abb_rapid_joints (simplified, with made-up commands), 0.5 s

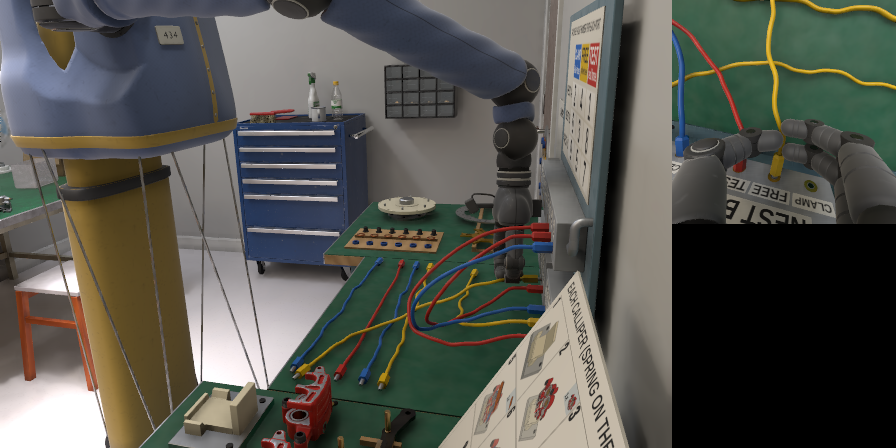R joints 89 10 -118 65 -69 5 43, 914 -74 87, 2 -13 -99, -24 96 -13, 0, tips 0 -13 158, 15 6 161, -15 9 159. Torso joints 843. Base. Camera 1048 -1067 499, -42 86 -29, 90 43 -5
MoveAbsJ [89.3,10.4,-118.2,65.4,-69.2,5.3,42.7], v10, fine, tool0;
g_MoveTo 0.0;
Set_thumb [0.0,-12.6,158.1];
Set_index [15.2,5.7,161.0];
Set_middle [-15.2,8.7,159.4];
Set_torso [842.7];
Set_base [0.0,0.0,0.0];

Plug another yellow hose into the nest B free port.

MoveAbsJ [88.8,8.5,-118.6,60.2,-69.2,6.9,40.0], v50, fine, tool0;
g_MoveTo 0.6;
Set_thumb [0.0,-8.6,155.9];
Set_index [15.2,0.7,158.0];
Set_middle [-15.2,5.0,158.3];
Set_base [-0.2,0.0,0.0];
